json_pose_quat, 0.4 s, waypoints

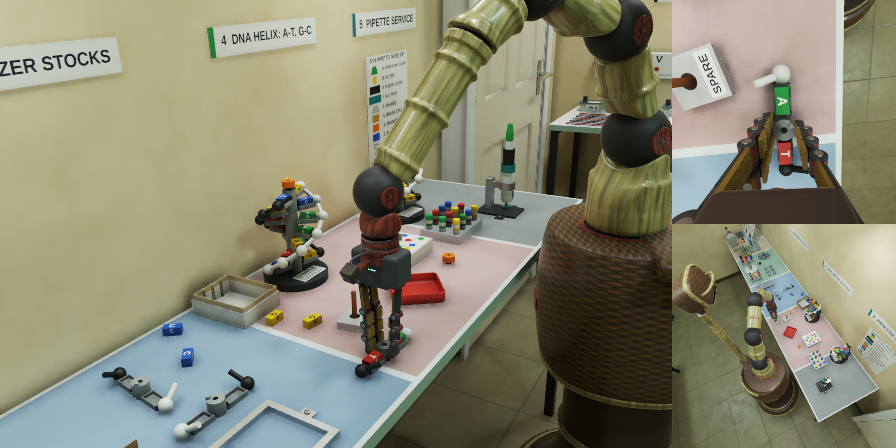R 484 381 32, -1 0 -100, -91 42 1, 28. Base. Camera 322 1284 603, 24 -91 -35, -97 -23 -5
{"arm": {"position": [0.484, 0.381, 0.032], "rotation": [0.004, 0.538, -0.843, -0.002], "gripper": 0.028}, "base": [0.000, 0.000, 0.000]}

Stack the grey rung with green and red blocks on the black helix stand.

{"arm": {"position": [0.484, 0.375, 0.075], "rotation": [0.004, 0.531, -0.847, -0.002], "gripper": 0.018}}
